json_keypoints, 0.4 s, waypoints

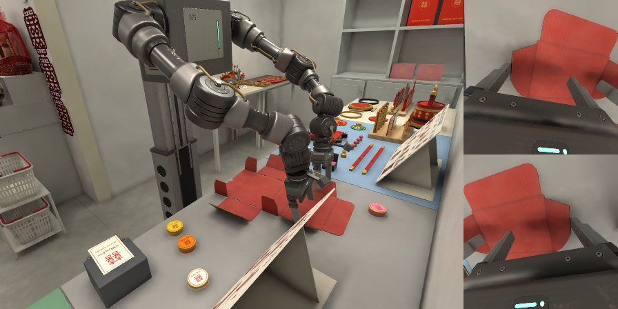R 587 -123 60, 18 16 -97, 0 -99 -16, 110. L 593 72 60, 17 -18 -97, -6 -98 17, 110. Base. Camera 771 -800 577, -51 75 -43, 84 55 -4
{"right": {"points": [565.1, -142.9, 176.9, 586.5, -59.3, 71.2, 586.5, -187.6, 49.8]}, "left": {"points": [572.9, 93.4, 176.4, 589.2, 8.4, 70.8, 597.4, 136.3, 49.2]}, "base": [0.0, 0.0, 0.000]}

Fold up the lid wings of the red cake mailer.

{"right": {"points": [562.8, -201.2, 149.0, 580.5, -89.0, 73.3, 587.0, -204.9, 14.7]}, "left": {"points": [575.1, 151.4, 148.8, 584.7, 38.4, 72.9, 598.7, 153.6, 14.4]}, "base": [-0.1, 0.0, 0.000]}
